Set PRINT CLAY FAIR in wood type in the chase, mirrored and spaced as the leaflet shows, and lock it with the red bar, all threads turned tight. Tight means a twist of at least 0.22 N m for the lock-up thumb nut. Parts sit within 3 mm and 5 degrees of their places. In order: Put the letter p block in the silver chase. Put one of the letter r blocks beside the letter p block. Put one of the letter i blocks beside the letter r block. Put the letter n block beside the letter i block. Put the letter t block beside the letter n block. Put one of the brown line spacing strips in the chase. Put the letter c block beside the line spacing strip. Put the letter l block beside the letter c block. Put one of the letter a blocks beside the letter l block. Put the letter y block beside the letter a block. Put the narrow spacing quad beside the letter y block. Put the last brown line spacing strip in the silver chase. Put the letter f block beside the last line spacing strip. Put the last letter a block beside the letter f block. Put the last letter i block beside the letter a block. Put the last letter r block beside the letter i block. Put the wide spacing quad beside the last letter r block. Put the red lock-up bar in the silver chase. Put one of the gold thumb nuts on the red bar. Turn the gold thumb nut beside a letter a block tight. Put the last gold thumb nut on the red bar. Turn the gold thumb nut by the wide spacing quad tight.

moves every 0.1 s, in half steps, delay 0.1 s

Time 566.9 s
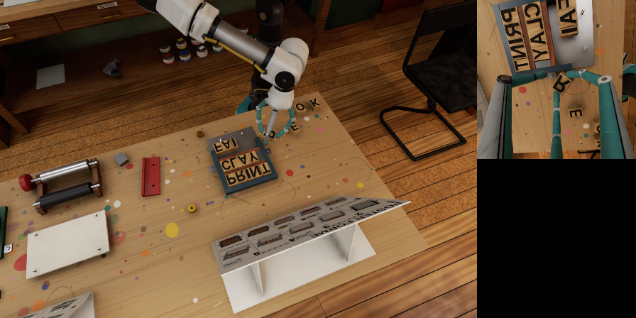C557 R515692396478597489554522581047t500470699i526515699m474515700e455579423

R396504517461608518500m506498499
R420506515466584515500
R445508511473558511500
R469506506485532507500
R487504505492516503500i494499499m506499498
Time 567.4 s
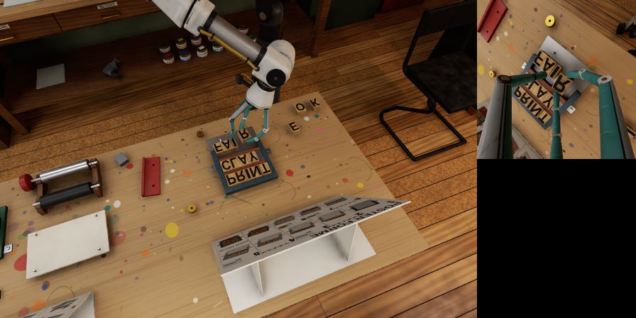C557 R499693398461591486585541534046t500470699i526515699m474515700e455576424

R494500503
hold
R500496503500500500500
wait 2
R500498503m506499499
hold
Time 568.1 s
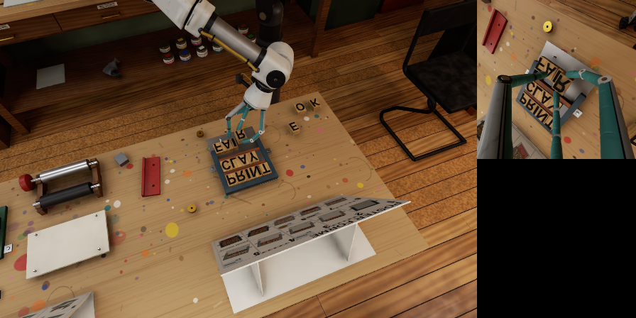C557 R498694398460591486585542531046t500470699i526515699m474515699e455577424

hold
R502500504
R502504504
R502512504
R500520503499502501500
R500526503
R500528503
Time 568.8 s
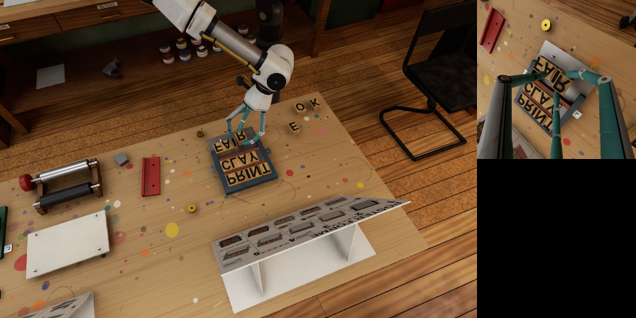C557 R498697398460590486585543531046t500470699i526515699m474515699e456579423

R499526501500500500500i493499499
R497522503
R496514502
Rt500497500i496501499m503501500
R496498502t500494500i499503499m500502500
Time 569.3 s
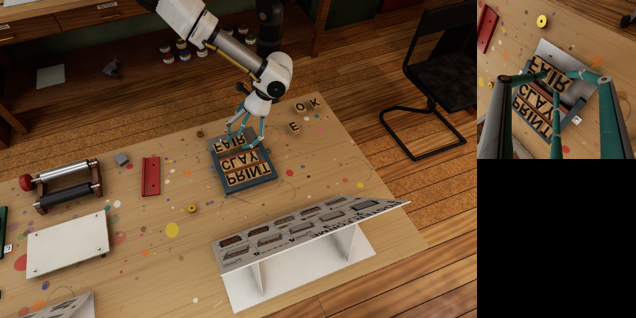C557 R498701398460590486585543531047t500470699i526515700m474515699e457582422

R494494500t500495500i500503499m500503500
Ri501502500m499503500
R496496502i501501500m499502500
Ri502500500m498501500
Ri503500500m497500500
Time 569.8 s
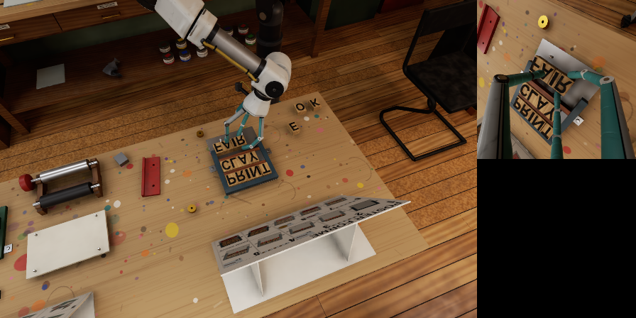C557 R497701398460590486585543531055t500465699i528518699m472518700e456581422

hold
hold
R500488503i501500500
R500478503
R496464502
R489458500500498500500t500499500i501500500m499500500
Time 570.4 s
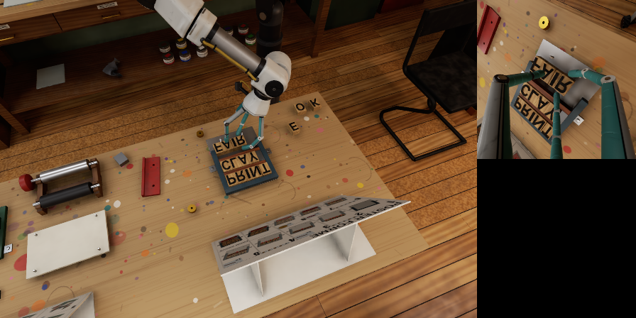C557 R497699398460590486585543531057t500465699i530518699m470518700e456579423

R463462495501496499500e475450529
R433476492503492497500e471434539
R395486486504486496500
R364494481504482496500
R345496477504480493500
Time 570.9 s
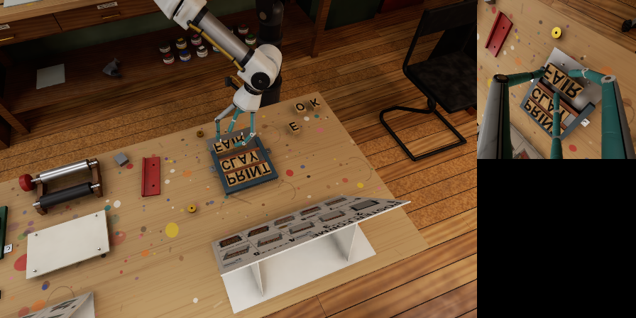C557 R485694396462591485584541536059t500464699i531518699m469518700e451565431

R337496478504480493500
R334494475504480493500
R334494475503478494500
R335496473503478494500e463478556
R335496473503478494500e453500555
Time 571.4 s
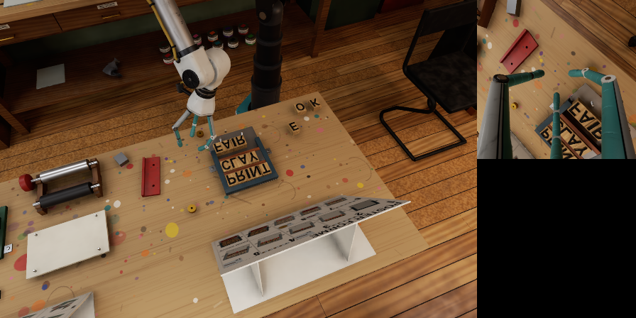C557 R450694390469594483579535550059t500464699i531518699m469518700e445551445

R334496475503478494500e441520560
R334496475503478494500e431540564
R335498476501476496500e421562571
R338500476501476496500e419580574
R351504480501478496500e425594564
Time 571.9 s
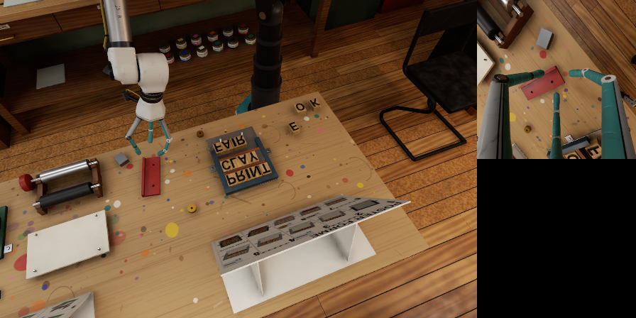C557 R416694384476595481572531563059t500464699i531518699m469518700e432557459

R368506482501482496500e438596554
R405508487500486497500
R439506492500490500500
R470502497
hold
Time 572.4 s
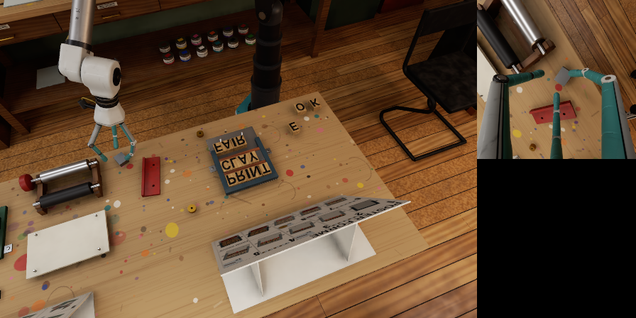C557 R396696381480596479566529569059t500464699i531518699m469518700e423570468

hold
hold
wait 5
R506498500
R508498500
hold
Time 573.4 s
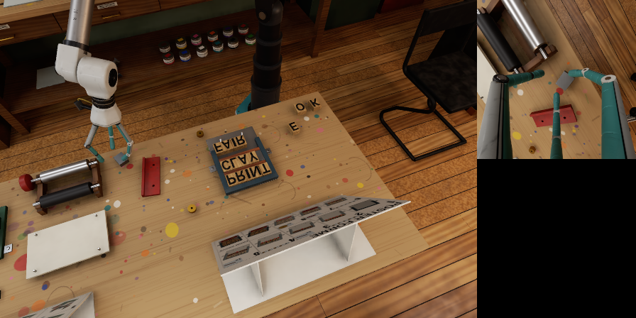C557 R396696381480596479566529569059t500464699i531518699m469518700e423570467

R506496500
hold
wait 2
R501504501500502500500
R499514501499506499500
R499528501
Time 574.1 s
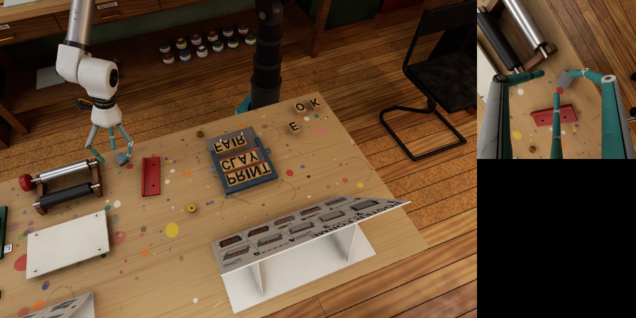C557 R396696381480596479566529569059t500464699i531518699m469518700e423571467

R500538500500506500500
R501538501500504500500
R503530500t500503500i498499500m502498500
R503518503t500505500i496498500m504498500
Rt500505500m504498500
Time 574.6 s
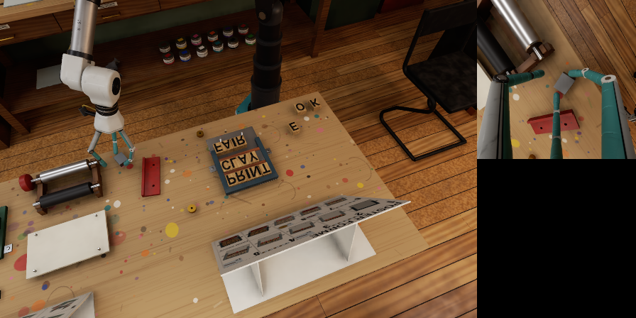C557 R396704381480596479569529567054t500467699i529517699m471517700e423575464

Rt500504500i496498500m504498500
R507498504t500507499i491495499m509495498
Rt500517495i478487494m522487493
Rt500526491i466481487m535480486
Rt500494502i499503501m501503501
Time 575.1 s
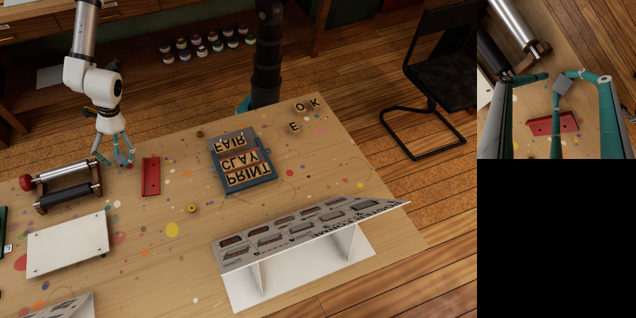C557 R396704381480596479569529567029t500487694i525507698m476506698e423575464

Rt500484506i499507502m499508502
Rt500479507i499508502m499509502
Rt500495501i497505500m502505500
Rt500501499m503504500
Ri497502499m504503500
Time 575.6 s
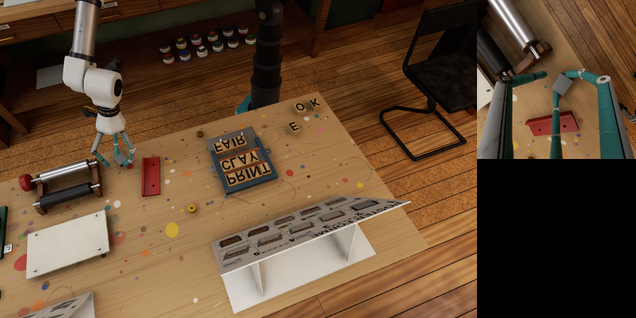C557 R396704381480596479569529567048t500470700i526516701m473515700e423575464

Ri496501499
Ri496500499m504500499
R503494503i496499499m505499499
R503488503
R501468501i495498498m506498498
R503448500
R504440501i494498498m506497498
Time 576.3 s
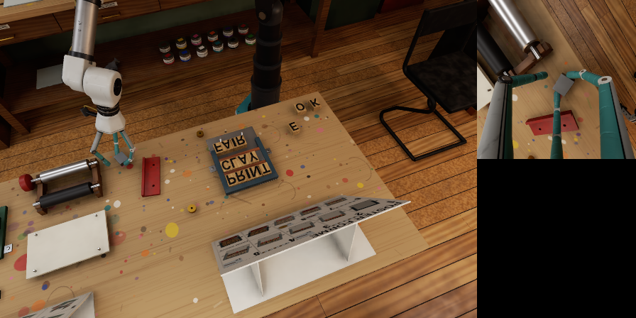C557 R396702381480596479569529567046t500472699i526516700m474516700e423572465

R504446501i494498499
R504462501m506497499
R503478500i493497499m507498499
hold
hold
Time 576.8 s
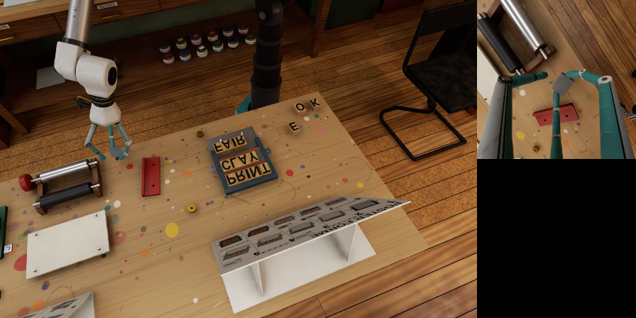C557 R396694381480596479569529567045t500472699i526514699m474514699e424568467

Ri492498499m508498499
hold
hold
R511496503501494501500m509498498
R526494505504486501500i491498498e497514497
R557494507510464501500
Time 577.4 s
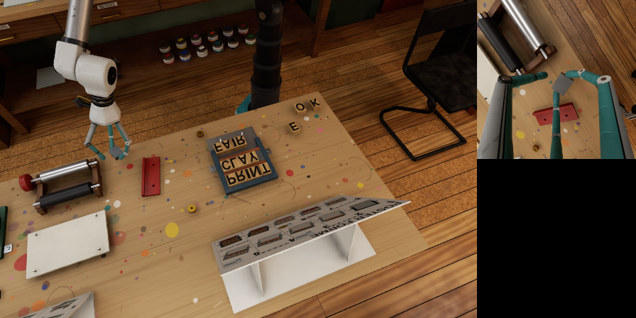C557 R397694381480596480567529569044t500472699i526514700m475514700e424568467

R592496510518442501500m509498498
R628498516524418501500i490499498
R653498518527400498500m510498498
R669498522525390496500e501518484
R673498526524386495500i490498498e500524483
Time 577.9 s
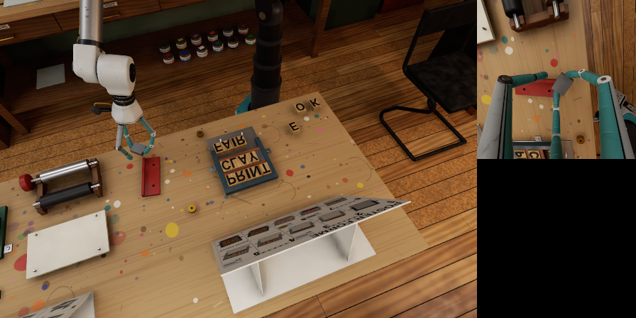C557 R422694384490598486519516597044t500472699i525514700m475514700e424567467

R673498529521384492500i489498498
R675498531518384490500m511498498
R672498534514384488500
R674498535511384486500e503542467
R672498539508384483500e502544469
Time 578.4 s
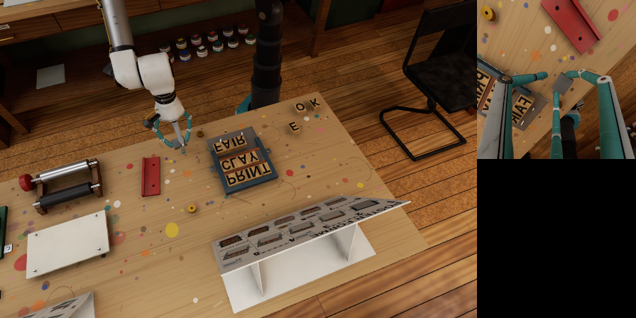C557 R458694391504600495442506581044t500472699i525514700m475514700e425571463

R671496541504384482500i488499497m512498497e507552460
R667496542501384479500e510552457
R664496542497384477500
R658498542494388475500
R648500541492392473500i487498497m512498497
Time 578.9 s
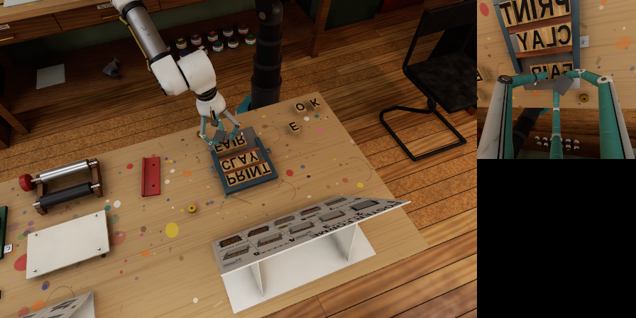C557 R493694399518598505403517514044t500472699i525514700m475514700e427580455

R624504535491410475500e520544456
R596506527491430480500m513498497e517540464
R560506518494458486500
R533504512496478493500i486498497
hold
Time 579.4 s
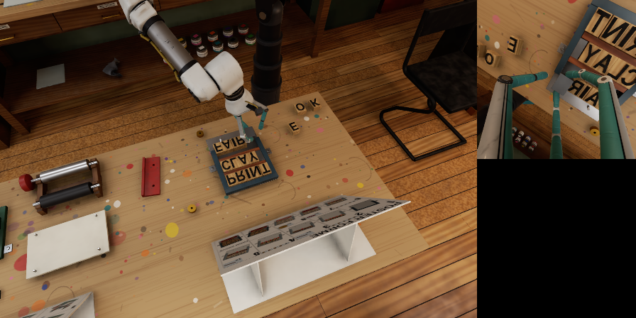C557 R512695404527596510410529467044t500472699i525514700m475514700e430586448

hold
hold
Rm514498497
Ri485498497
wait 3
R500498503
R497498503i484497497m515499497
hold
hold
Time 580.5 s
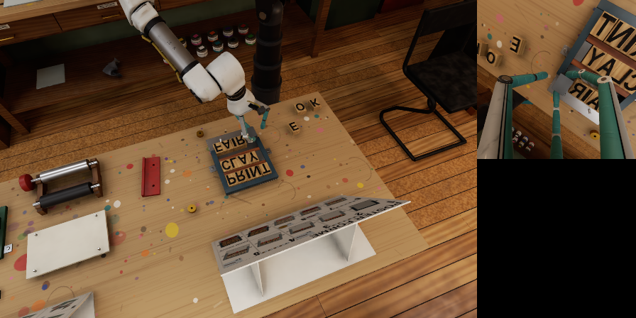C557 R512696404527596510410529467044t500472699i525514700m475514700e430586448

hold
Ri484497496
Rm516498496
Ri483497496
R500500503
R500506503m516497496
R500510503
R500512503499500501500m517497496
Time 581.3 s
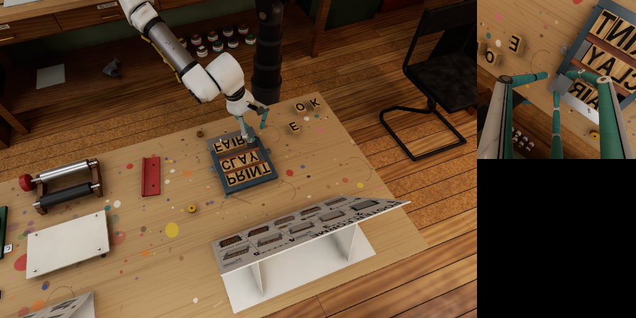C557 R511697404527596510410529467044t500472699i525514700m475514700e430586448

R499510501
R496506502i483497495
R494502500i482497495
hold
R497502500
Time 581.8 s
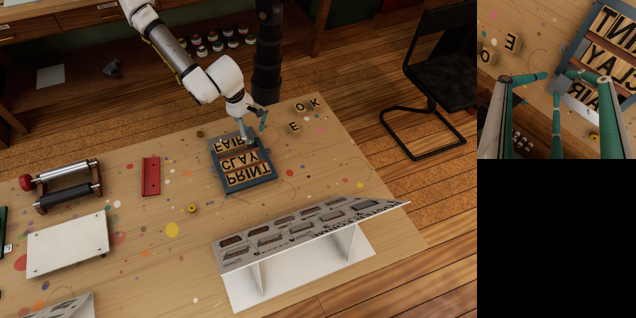C557 R511698404527596510410528467044t500472699i525514699m475514700e430586448

R499508501m518497495
R501514501
R501520501
R503518503
R503516503
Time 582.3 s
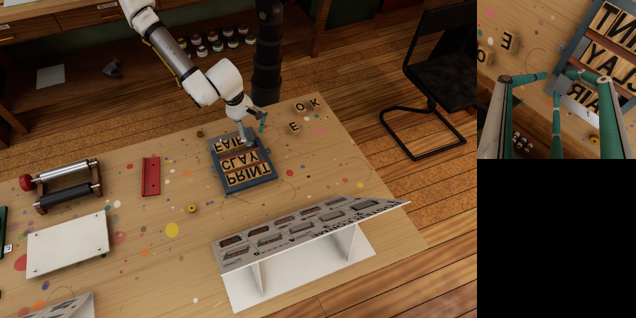C557 R510702404527596510410528467044t500472699i525514699m475514699e431587446

Rm519497495
R503504503i482498495
hold
hold
Ri481497495
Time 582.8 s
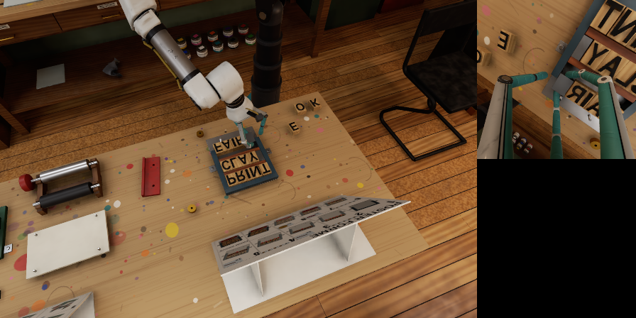C557 R511703404527596510410528467044t500472699i525514699m475514699e431587446

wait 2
R503496503t500494500i487501496m513500496
R504496504t500493500i489502496m512501496
Ri489502497m511502497
R504496504i490501498m510501498
R504496504i491500498m508501498
R504496504i492500498m507500498
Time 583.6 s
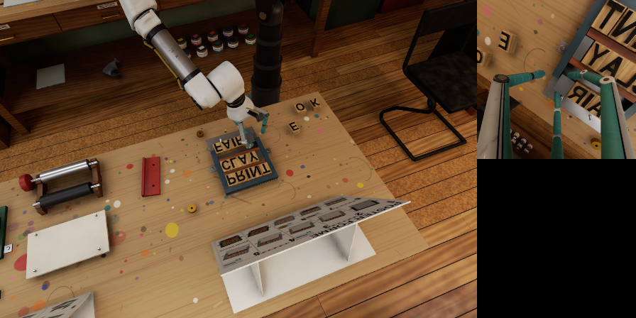C557 R511703404527596509410528467052t500465699i526518698m475517699e431587446

Ri493499499m507500499
Ri494499499m506499499
Ri495498499m505499499
Ri496498499m504499499
Ri497498500m503499500
hold
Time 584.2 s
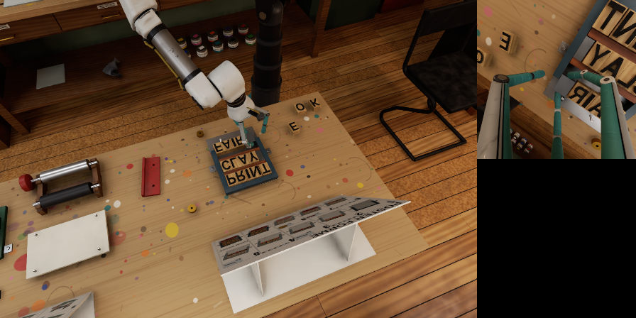C557 R512703405527596509410528467052t500465699i526518699m474518699e432587445

Ri498499500m502498500
Ri499499500m501498500
Ri500499500m500499500
hold
Ri501500500m499500500
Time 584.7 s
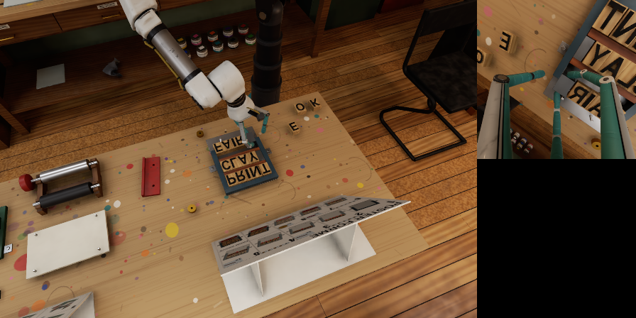C557 R512703405527596509410528467053t500465699i527517699m472517699e432587445

hold
Ri502500500m498500500
Ri503501500m497501500
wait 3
R501486501
R501474501500502500500
R500456503500504500500
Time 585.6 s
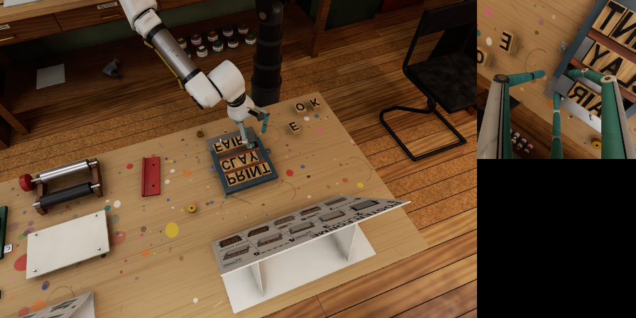C557 R512702404527596509410528467057t500465699i530518699m470518699e431587446

R500448503499510501500t500497500i503501500m497501500e485492522
R497454503499528504500t500491500i508504500m492504500e486488523
R493470502497550506500t500488500i511506500m490506500e484482526
R484486502496580507500e488474527
R477492501493602504500e485468533
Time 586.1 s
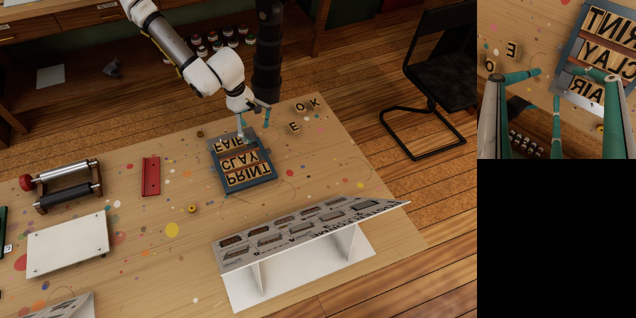C557 R510694404525597502404525490080t500453699i540523699m460523699e428583451

R470496502492616500500e483466539
R468494502489622495500e484472540
R463498504487624488500e476480549
R462498505487624482500e475506553
R462504508485612478500e469524559
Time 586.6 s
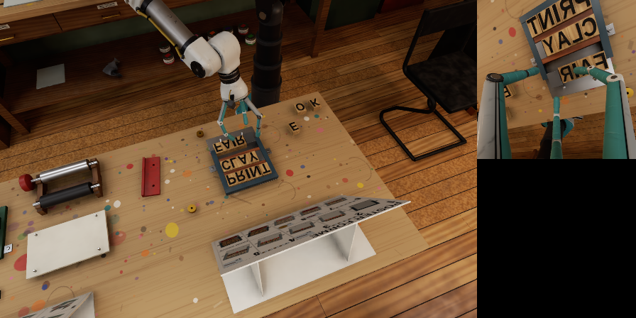C557 R503694402519595475428531562082t500452699i541524699m459524699e424578461

R465510508487596476500e470542557
R475516506490568482500
R487520505494542489500
R494526503497520494500
R499534501
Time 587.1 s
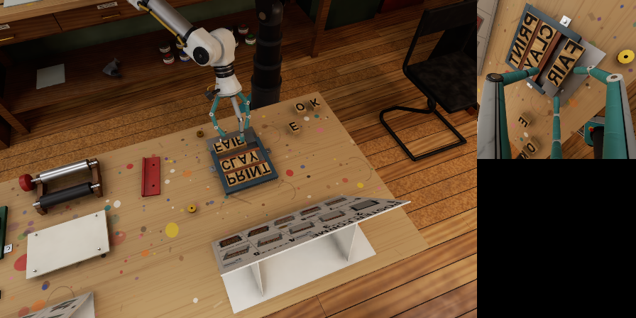C557 R497697402515591461468542585082t500452699i541524699m459524699e420585469

R501528499
R504518496
R507506493
R508500486
R511498480
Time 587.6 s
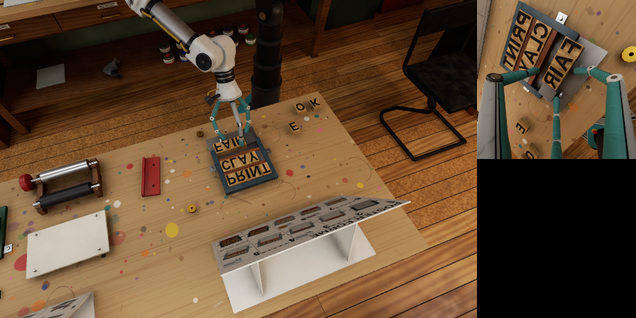C557 R497701401515590460469543585082t500452699i541524699m459524699e420587466

R513498474
R513500474
R512498476
R509498481
R507498487
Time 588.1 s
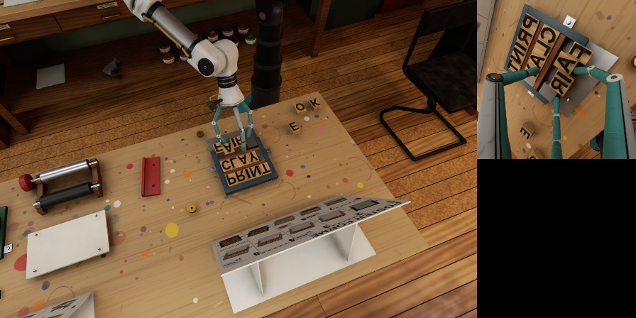C557 R499701396515591460469542585082t500452699i541524699m459524699e422588462

R503496500
R498492514i499500500m500499500
R492480529t500501500
R487468537
R481468532e483480544
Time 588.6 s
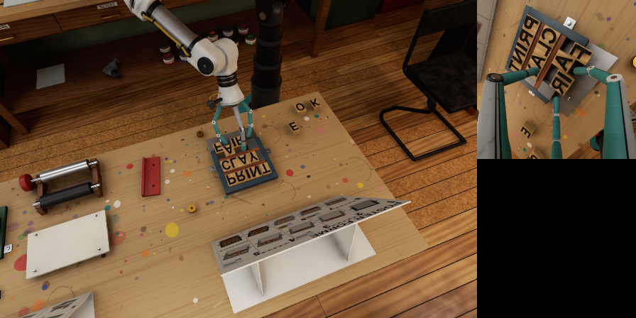C557 R498698399515590460469543585081t500453699i541524699m459523699e421586465

R474476519
R463488504
R457496493
R462510491
R476524494
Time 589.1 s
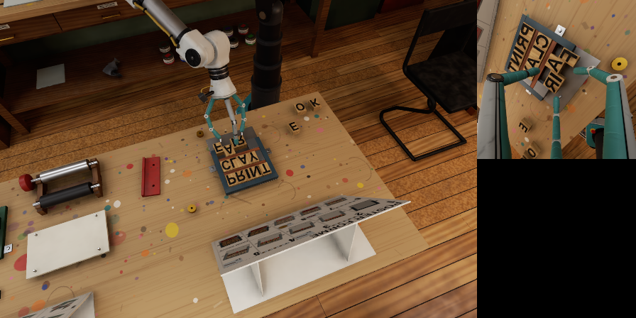C557 R491697399515591460469543585081t500453699i541524699m459523699e419582472

R489528497
R498524496
R503514494
R507506490
R511500483
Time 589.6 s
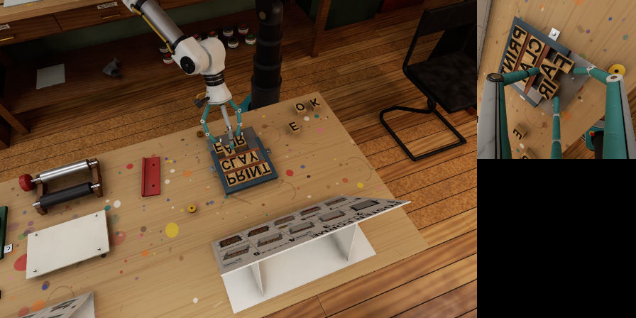C557 R490701398515590460469543585081t500453699i541524699m459523699e419584470

R512498478
R513498474
R512498476
R511498480
R507498487
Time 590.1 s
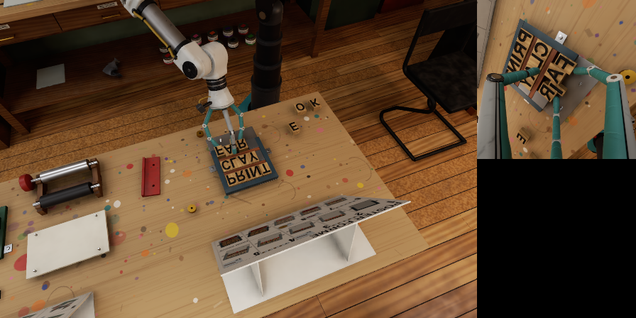C557 R492701393515591460469543585081t500453699i541524699m459523699e421585465

R503496500
R499492513t500502500i498498500m502499500
R492480529t500508500i494496500m507496500e492490526
R488468539t500512500i490494500m510494500e487486543
R485468536t500511500i490494500m510495500
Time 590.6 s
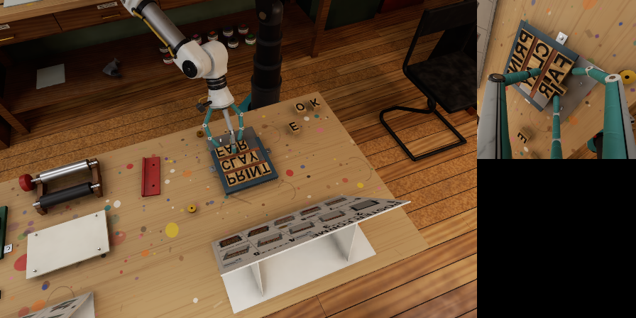C557 R491699395515591460469542585066t500461699i535520699m465520699e420583469

R487478526t500508499i490494499m510495499
R485492516t500501500i500499500m501500500
R480502509t500503500i497498500m503498500
R483514506t500499501i501501501m499501501
R489526506
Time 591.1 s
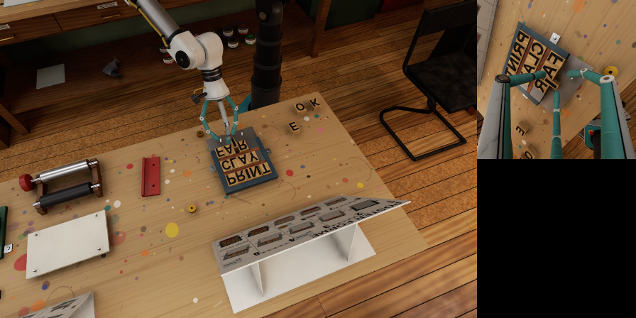C557 R487697399515590460469543585050t500469699i527516699m473516699e418581474

R497528503
R501524501m499500500
R504514496
R507506490
R509502484
